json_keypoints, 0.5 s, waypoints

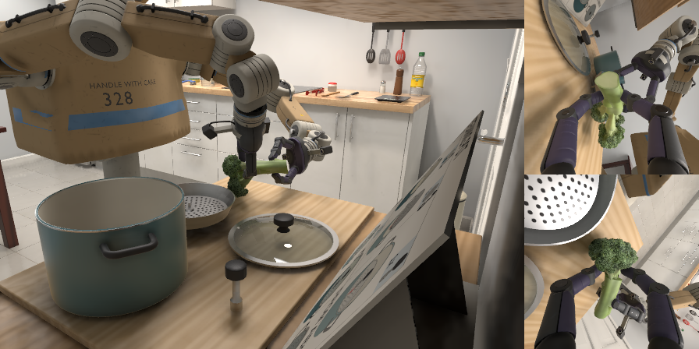R 434 -11 100, -38 44 -82, -63 53 57, 26, tips 0 -22 146, 0 21 147. L 476 46 91, 2 -100 2, -25 1 97, 20, tips 0 19 145, 0 -18 146. Base. Camera 870 -644 341, -50 80 -32, 85 53 2
{"right": {"points": [479.2, -64.4, 197.7, 448.7, -23.7, 86.5, 419.6, 0.7, 113.2], "thumb": [0.0, -21.6, 146.5], "index": [0.0, 21.4, 146.9]}, "left": {"points": [473.5, 166.3, 88.9, 471.4, 46.6, 110.6, 481.5, 46.1, 71.4], "thumb": [0.0, 18.9, 145.1], "index": [0.0, -18.2, 146.4]}, "base": [0.0, 0.0, 0.000]}

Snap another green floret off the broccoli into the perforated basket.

{"right": {"points": [479.2, -64.3, 197.7, 440.6, -16.9, 94.0, 427.7, -6.1, 105.7], "thumb": [0.0, -13.2, 144.7], "index": [0.0, 12.8, 145.3]}, "left": {"points": [473.6, 165.8, 88.8, 473.5, 46.1, 103.9, 479.7, 45.7, 79.0], "thumb": [0.0, -12.2, 128.5], "index": [0.0, 24.2, 118.6]}, "base": [0.3, 0.5, 0.001]}
